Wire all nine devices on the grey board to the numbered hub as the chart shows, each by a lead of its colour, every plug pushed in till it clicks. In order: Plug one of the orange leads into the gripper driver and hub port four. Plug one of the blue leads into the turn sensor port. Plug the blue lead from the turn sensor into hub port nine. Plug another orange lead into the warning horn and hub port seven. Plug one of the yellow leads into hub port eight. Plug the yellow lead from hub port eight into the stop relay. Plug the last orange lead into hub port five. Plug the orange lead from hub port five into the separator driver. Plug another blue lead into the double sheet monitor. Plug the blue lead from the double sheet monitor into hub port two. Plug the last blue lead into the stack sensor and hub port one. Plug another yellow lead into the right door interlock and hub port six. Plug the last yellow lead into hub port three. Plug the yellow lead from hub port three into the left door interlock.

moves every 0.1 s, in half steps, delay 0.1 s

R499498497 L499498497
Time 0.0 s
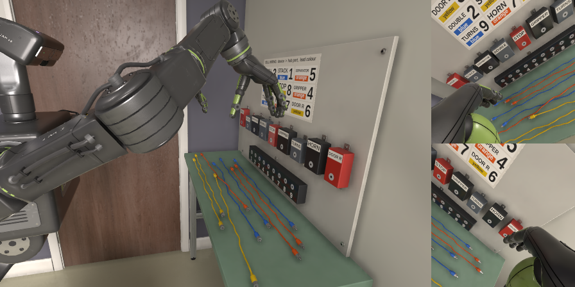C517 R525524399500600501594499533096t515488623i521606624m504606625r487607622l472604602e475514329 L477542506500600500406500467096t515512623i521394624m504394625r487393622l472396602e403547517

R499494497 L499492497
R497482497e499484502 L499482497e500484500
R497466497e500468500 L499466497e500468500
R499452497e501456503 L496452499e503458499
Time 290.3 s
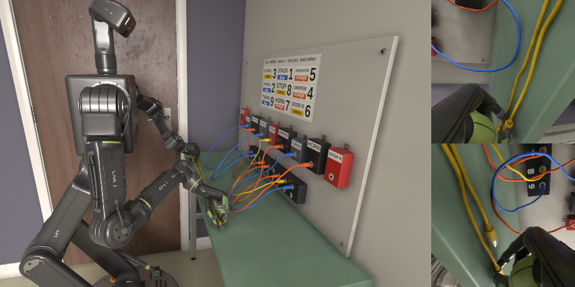C517 R508622423522573436597491523002t513533624i516556625m507544566r490541558l479539553e435600383 L471622571492573568403509479001t514465624i516442625m507456565r491459557l479459552e411550587

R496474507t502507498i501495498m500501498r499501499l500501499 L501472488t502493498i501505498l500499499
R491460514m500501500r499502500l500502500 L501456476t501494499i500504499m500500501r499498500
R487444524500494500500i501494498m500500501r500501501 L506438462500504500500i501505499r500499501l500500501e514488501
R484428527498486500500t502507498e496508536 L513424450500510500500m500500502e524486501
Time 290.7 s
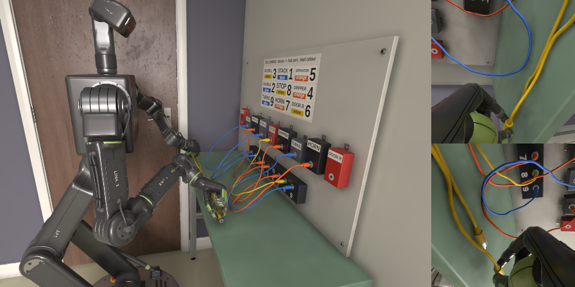C517 R507615426523574436597491524003t513533624i516557625m507545564r490542557l478541552e436600386 L471615567493573568403510479002t514465624i516441626m507455564r490458557l478458551e411549587

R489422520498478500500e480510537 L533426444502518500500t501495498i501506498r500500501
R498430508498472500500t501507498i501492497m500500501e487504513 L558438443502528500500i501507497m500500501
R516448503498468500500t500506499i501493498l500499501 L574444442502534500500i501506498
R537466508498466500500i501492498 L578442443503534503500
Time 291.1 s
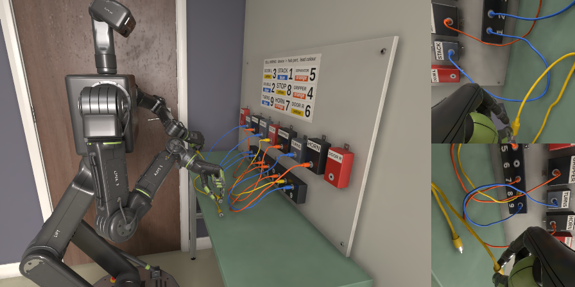C517 R506600430534573440591491541003t514533624i516557625m507544565r490542558l478541553e434602391 L481601556504573569401510495000t515462623i517446624m507455565r490458558l478459552e418547587

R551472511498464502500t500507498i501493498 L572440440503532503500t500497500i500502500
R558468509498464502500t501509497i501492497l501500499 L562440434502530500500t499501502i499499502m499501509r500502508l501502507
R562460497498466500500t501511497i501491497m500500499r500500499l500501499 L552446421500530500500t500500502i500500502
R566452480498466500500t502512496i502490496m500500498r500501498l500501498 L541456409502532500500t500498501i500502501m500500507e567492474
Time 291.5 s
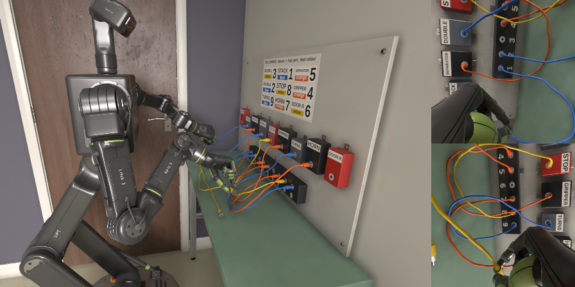C517 R518593433548572449577493563003t513533624i516556625m507545566r490542558l479541553e444599386 L496589543519571567402508519000t515461624i516446625m506457570r490459562l479460556e429545584

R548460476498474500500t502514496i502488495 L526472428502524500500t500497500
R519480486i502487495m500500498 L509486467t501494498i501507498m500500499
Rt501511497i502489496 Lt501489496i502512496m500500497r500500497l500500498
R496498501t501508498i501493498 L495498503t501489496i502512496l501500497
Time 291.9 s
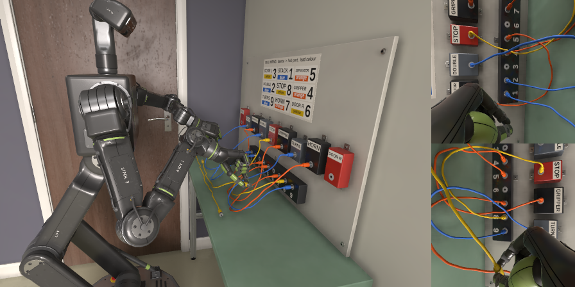C517 R527587430555571456567494574002t513533624i516556625m507545563r490543556l478541551e453594379 L502584530527571565405507532000t515459624i517448626m506456574r490460566l479461559e439544579

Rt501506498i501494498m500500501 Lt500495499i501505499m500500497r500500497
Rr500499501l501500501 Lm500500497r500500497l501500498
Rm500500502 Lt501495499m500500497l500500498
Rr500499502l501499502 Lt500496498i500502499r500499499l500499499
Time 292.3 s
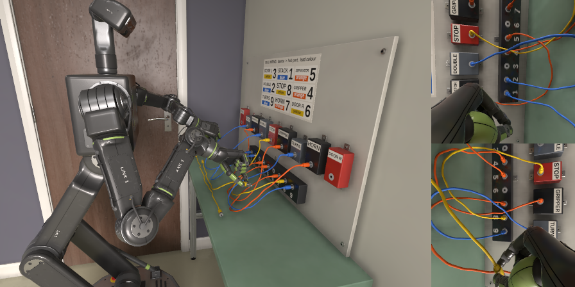C517 R526587430555571456568494573003t513532624i516557625m507545564r490542557l478541552e453594379 L501584531527571565405508532000t515460625i517449625m506456569r490460562l479461556e439544579

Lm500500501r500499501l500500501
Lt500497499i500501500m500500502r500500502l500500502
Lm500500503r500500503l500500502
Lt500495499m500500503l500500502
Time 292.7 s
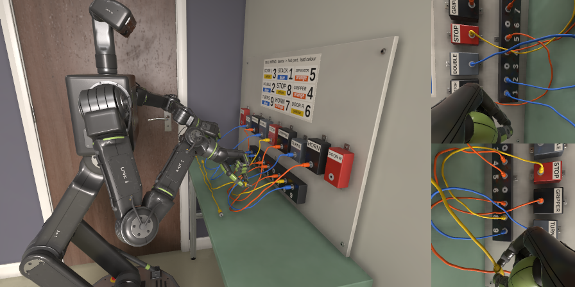C517 R526587430555571456568493573003t513532624i516557625m507545565r490542559l479540553e453594379 L501584531527571565405508532000t515461625i517450625m506456570r490459563l479460557e439544579

Lt501493498i501503499m500500501r499500500l501500500
L496496509t501495498i501502499r500500499
L491494531500496500500t500503499i499495500m500500501r500500501l500500501
L490492557500490500500t500511500i498486501m500500502
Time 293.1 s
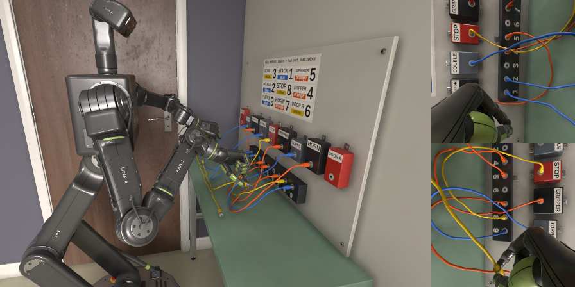C517 R526587430555571456568494573003t513532624i516557625m507545565r490542559l479540553e453594379 L501584533527571565405507531000t515460624i517449625m506456572r490459563l479460557e438544580

L489492579500482498500t500513500i499488500m500500503r500500502
L482490592500476498500t500510500i499487499l500500501
L475486597500474498500i499493499
L469482596500476498500t500501500i499496500e431466524
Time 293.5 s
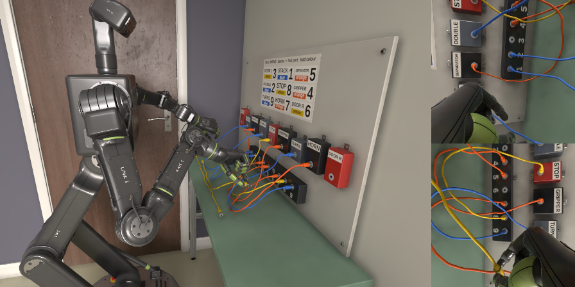C517 R526587430555571456568493573003t513532624i516557625m507545565r490542559l479540553e453594379 L498582550518571568402508517011t515473624i516436625m506456575r490459565l478461559e427540586

L463480592500476498500
Rt500507498m500499501 L455490584500476500500t500499500
L450514569500476500500
L450544540502478498500
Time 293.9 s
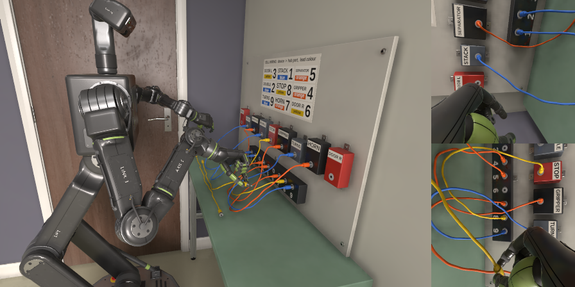C517 R526587430555571456568493573003t513532624i516557625m507544566r490542559l479540553e453594379 L489580570506571570400509500013t515473624i515434626m506456575r490459565l478461559e411534591

L452572506502480498500
L464590486502486500500
L483598484
L500594482500498500500e538542486
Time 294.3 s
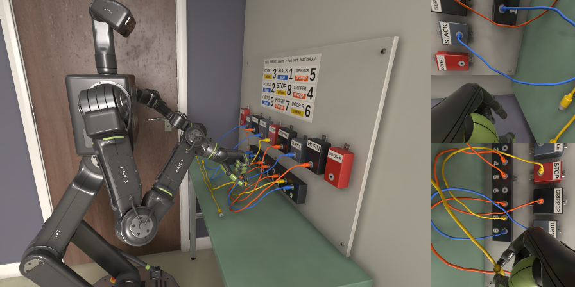C517 R526587430555571456568494573002t512533624i516557625m507544566r490542559l479540553e453594379 L480597572498570571401509487012t515472624i515434626m506456575r490459565l478461559e409538590

L513580468
L521558462
L520540463
L514520474
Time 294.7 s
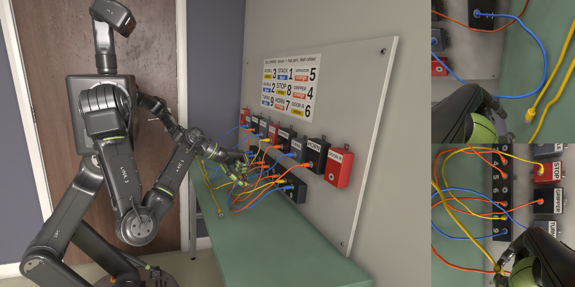C517 R526587430555571456568494573002t512533624i516557625m507544566r490542559l479540553e453594379 L483613566497570571401509487012t515472624i515434626m506456575r490459565l478461559e418548586

L505506487
hold
Li500501500
hold
hold
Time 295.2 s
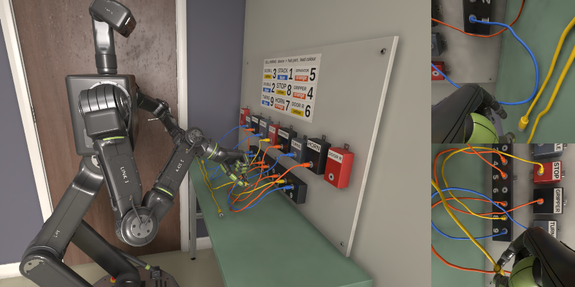C517 R526587430555571456568493573002t512533624i516557625m507544566r490542559l479540553e453594379 L485615564497571571401509487012t515472624i515434626m506456575r490459565l478461559e421551584

hold
hold
hold
L500504500498500500500t500498500i500503499m500500499
L502514500496502499500t501494499i501507498m500500498r500500499l501500499
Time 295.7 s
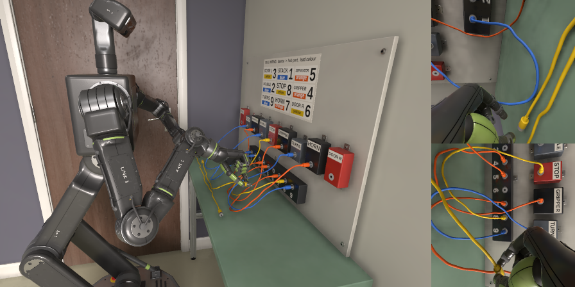C517 R526587430555571456568494573002t512533624i516557625m507544566r490542559l479540553e453594379 L485615564497571571401509487012t515472624i515434626m506456575r490459565l478461559e421551584

L502522502496502499500t500499500i500502500m500500499r500500501l501500500
L500524502497502497500t500495499i500505499m500500499r500500499l500500499
L500522500t500503501i499496501m500500501r500500501l500500501
L500516498498500500500t500497499i500502499r500501500
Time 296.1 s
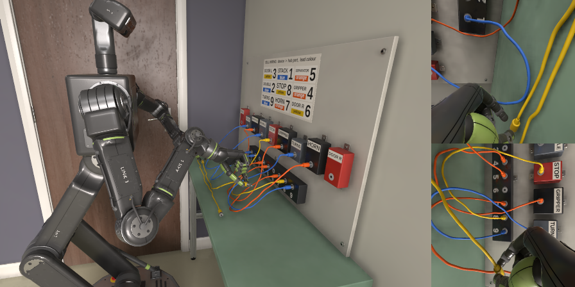C517 R526587430555571456568494573002t512533624i516557625m507544566r490542559l479540553e453594379 L485620564499573569401510488005t515468624i516440624m506456573r490459565l479461559e420552584

L502508498t500502501i500497501r500500501
L502504498i500499501
L502502498
L500502498
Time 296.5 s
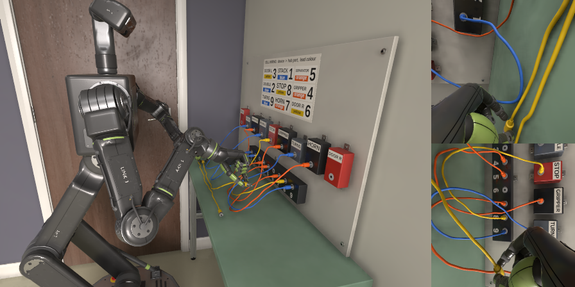C517 R526587430555571456568494573002t512533624i516557625m507544566r490542559l479540553e453594379 L486622564499573568401510488008t515470624i516437626m506456574r490460566l479461560e421554584

hold
hold
Lt501494500i500506500
hold
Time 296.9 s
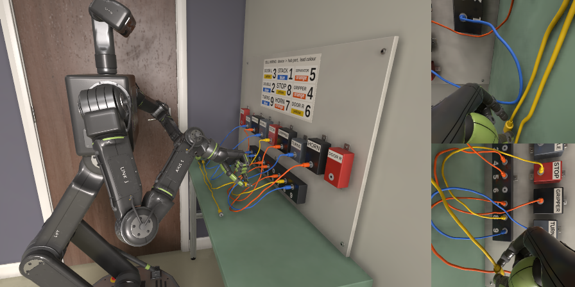C517 R526587430555571456568493573002t512533624i516557625m507544566r490542559l479540553e453594379 L486622564499573568401510488008t514470624i516437626m506456574r490459566l479461560e421554583

Lt502494500i501507500
Lt502498499i501503499
Lt502492498i501509497m500500499r500500499l500500499
Lt503487496i502513495m500500497r500500497l500500497
